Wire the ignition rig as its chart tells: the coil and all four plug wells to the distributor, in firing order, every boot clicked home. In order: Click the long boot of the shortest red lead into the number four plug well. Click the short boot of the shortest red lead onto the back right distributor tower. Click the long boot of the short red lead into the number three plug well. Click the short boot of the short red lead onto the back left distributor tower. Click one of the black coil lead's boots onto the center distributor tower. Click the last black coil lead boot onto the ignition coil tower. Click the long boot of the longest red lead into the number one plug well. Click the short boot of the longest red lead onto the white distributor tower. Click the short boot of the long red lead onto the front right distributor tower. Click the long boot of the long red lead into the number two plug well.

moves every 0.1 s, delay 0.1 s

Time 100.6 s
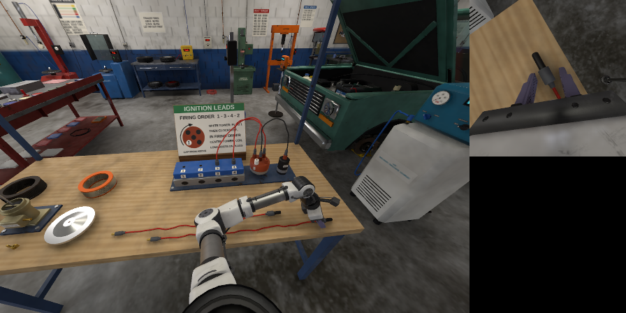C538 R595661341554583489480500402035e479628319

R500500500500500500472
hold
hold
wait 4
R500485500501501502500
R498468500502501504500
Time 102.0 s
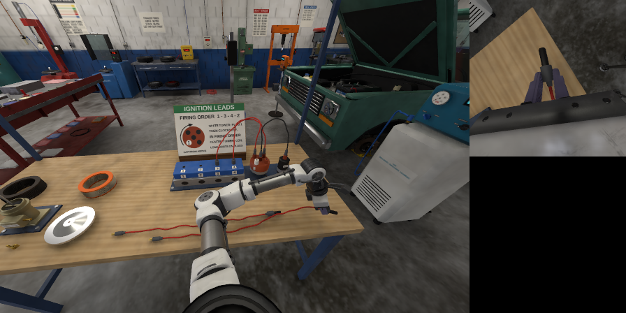C538 R589639342543590493475505403021e479612328

R442465510509507516500e472461502
R435473511509507516500e466467496
R433477512509506516500e461459492
R432479512509506516500e457451487
R432478512509507516500
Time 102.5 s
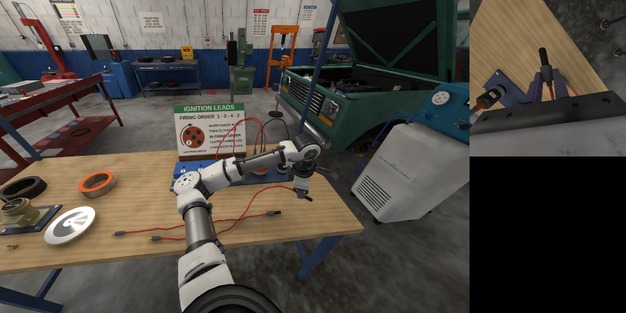C538 R560621347518598505461512409021e465591328

R432478512509507516500e458442475
R433479512509506516500e458436468
R432478512509506516500e462448465
R433477512509507515500e466456461
R433477513509506515500e469462459
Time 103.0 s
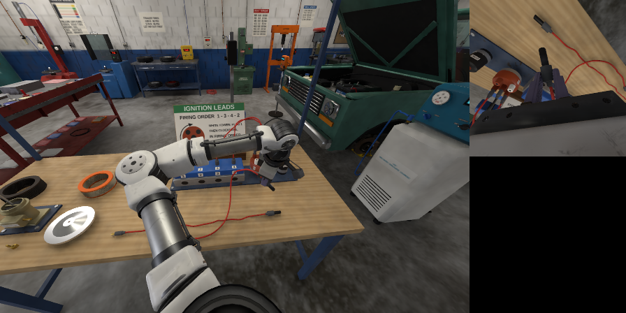C538 R525610353492597521447514416021e444564315

R434477512509506516500e470471458
R434477512510506516500e473482459
R434476512510506516500e474486458
R434475512509506515500e474496459
R435475512509506515500
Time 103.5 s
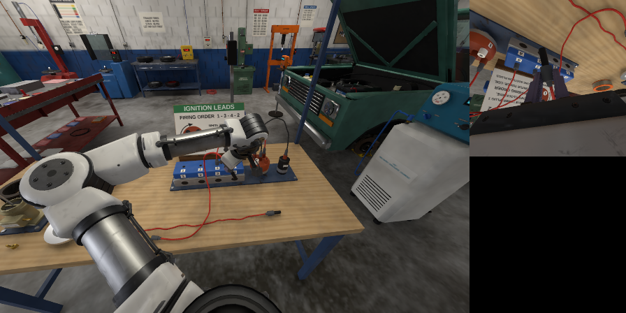C538 R491598359470587539435511425021e429550293

R435476512510506515500
R435476513510506516500e481498455
R435478514509506516500e483499455
R439485517509506515500e487503462
R458507524508506512500e491511482
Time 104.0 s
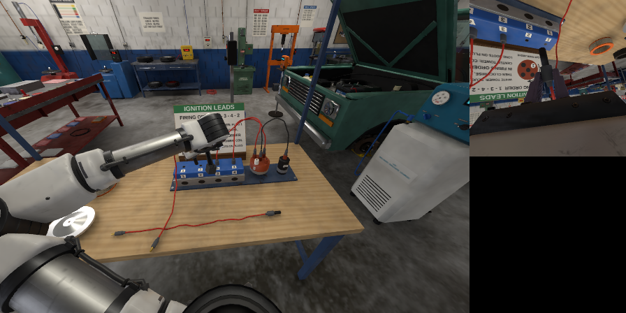C538 R457586366455569556424503435021e418550271

R479530531507504510500e496517507
R495546537505503507500e501522527
R500551540e503527534
R493550542501501501500e504529532
R484547543e505530528
